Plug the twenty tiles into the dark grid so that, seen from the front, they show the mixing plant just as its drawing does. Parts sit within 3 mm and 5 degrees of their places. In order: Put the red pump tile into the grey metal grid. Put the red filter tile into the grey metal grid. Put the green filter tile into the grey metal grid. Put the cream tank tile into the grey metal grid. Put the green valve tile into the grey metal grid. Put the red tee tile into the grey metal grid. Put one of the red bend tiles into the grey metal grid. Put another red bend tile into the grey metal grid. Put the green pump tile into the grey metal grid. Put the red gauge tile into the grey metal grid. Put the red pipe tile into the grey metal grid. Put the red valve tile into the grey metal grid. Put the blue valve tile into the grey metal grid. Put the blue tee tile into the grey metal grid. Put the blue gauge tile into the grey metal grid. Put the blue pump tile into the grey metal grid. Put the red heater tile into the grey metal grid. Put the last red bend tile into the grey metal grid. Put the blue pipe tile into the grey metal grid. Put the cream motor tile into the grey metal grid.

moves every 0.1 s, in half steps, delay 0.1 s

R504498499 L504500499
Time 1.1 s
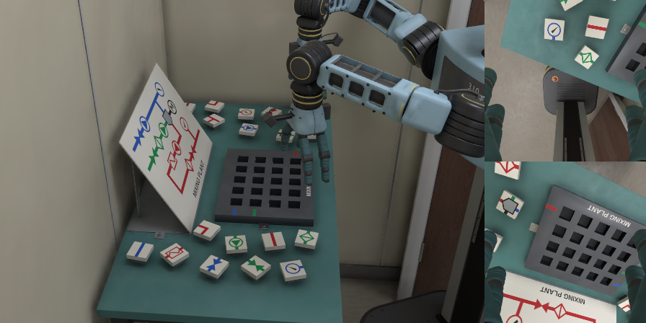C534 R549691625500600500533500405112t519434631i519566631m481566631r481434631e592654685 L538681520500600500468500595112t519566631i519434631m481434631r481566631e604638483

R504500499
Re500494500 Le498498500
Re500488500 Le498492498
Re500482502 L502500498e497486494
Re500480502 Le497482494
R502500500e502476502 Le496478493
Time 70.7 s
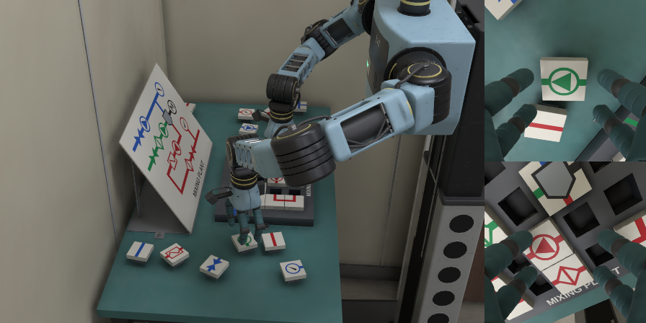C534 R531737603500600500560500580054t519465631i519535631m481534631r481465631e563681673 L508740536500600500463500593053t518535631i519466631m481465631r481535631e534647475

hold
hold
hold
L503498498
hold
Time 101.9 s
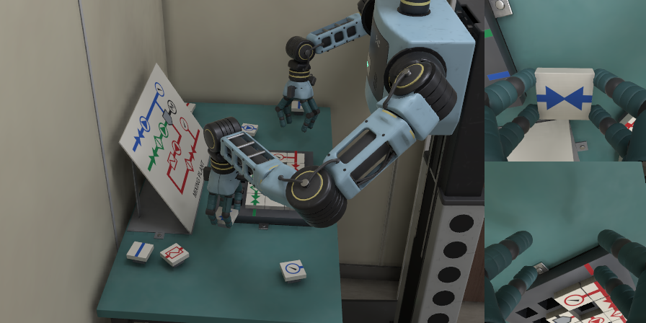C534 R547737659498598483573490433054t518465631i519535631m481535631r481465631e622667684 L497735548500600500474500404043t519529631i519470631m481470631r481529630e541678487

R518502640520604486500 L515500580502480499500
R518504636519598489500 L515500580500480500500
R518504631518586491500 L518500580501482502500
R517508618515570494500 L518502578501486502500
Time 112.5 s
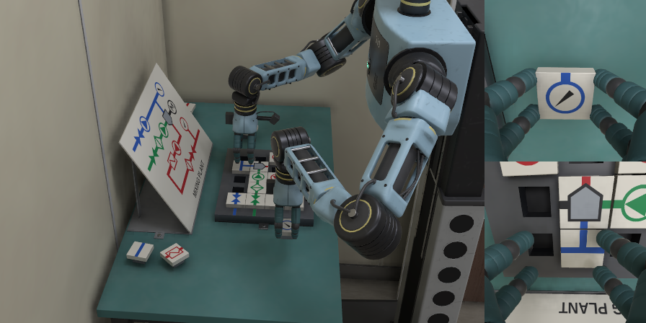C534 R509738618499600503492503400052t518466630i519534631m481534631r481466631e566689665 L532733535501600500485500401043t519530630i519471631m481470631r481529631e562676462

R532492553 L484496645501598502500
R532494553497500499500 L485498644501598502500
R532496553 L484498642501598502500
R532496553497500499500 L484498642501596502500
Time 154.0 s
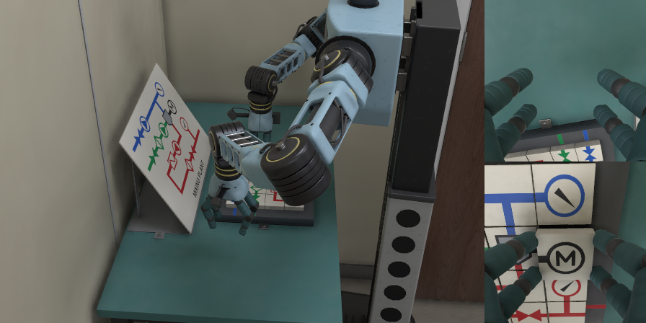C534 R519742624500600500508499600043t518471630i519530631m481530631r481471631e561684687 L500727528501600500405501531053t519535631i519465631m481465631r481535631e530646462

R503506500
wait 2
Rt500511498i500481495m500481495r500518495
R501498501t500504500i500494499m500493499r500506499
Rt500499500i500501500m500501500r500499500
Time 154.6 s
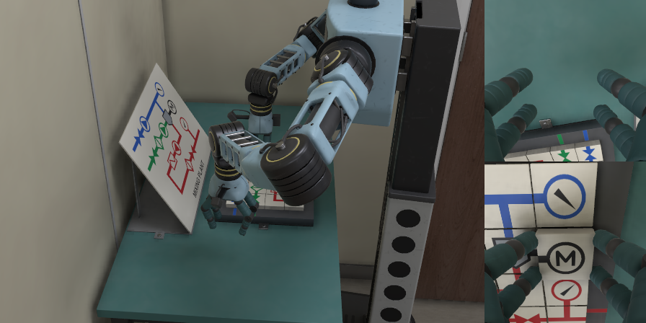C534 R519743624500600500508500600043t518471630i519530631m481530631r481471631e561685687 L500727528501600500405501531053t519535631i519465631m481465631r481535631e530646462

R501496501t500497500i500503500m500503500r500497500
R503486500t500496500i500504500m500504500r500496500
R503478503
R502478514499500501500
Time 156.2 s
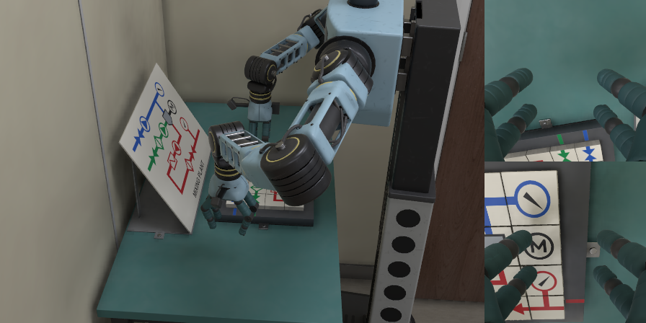C534 R518737632500600500511500599054t519464631i519534631m481534631r481465631e564680693 L499727528501600500405501531053t519535631i519465631m481465631r481535631e530646462

R442446573500564500500
R433466584500580500500
R432480586500582500500
R441490575501566501500
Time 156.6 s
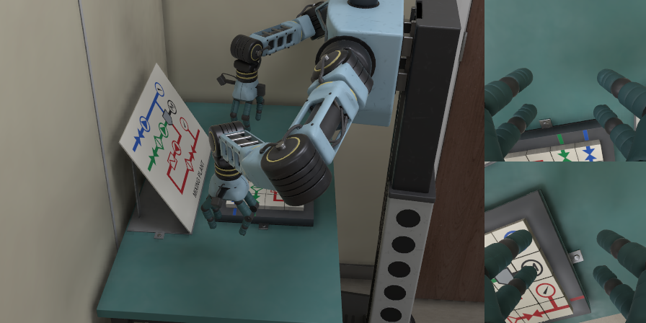C534 R508728644500600499547500588054t519464631i519534631m481534631r481465631e564675696 L500727528501600500405501531053t519535631i519465631m481465631r481535631e530646462

R454496560501546501500
R472498538501526501500
hold
hold
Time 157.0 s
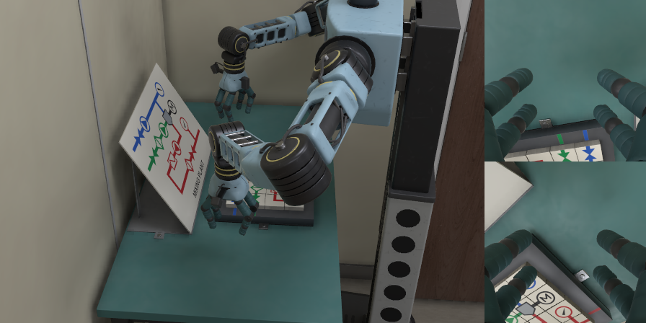C534 R500727654500600499569500572054t519464631i519534631m481534631r481465631e564674697 L500727528501600500405501531053t519535631i519465631m481465631r481535631e530646462

hold
hold
hold
hold
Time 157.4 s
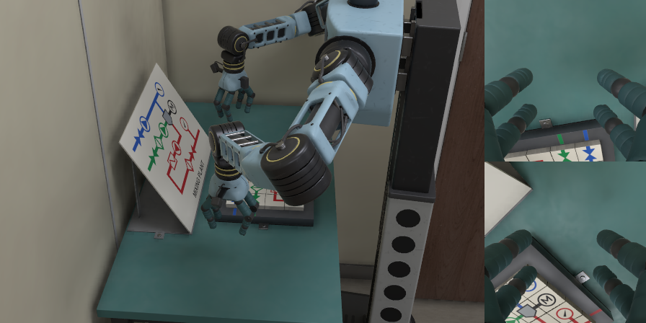C534 R500727654500600500570500572054t519464631i519534631m481534631r481465631e564674697 L500727528501600500405501531053t519535631i519465631m481465631r481535631e530646462

hold
hold
hold
hold
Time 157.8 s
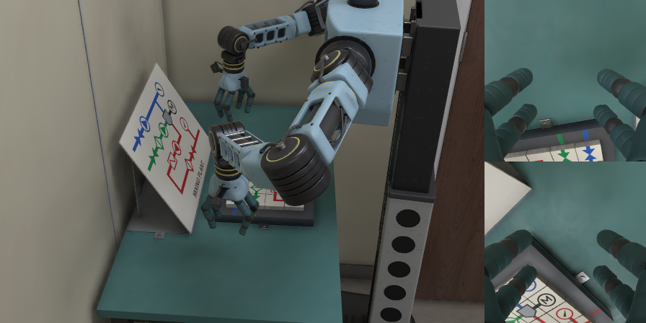C534 R500727654500600500569500572054t519464631i519534631m481534631r481465631e564674697 L500727528501600500405501531053t519535631i519465631m481465631r481535631e530646462

done
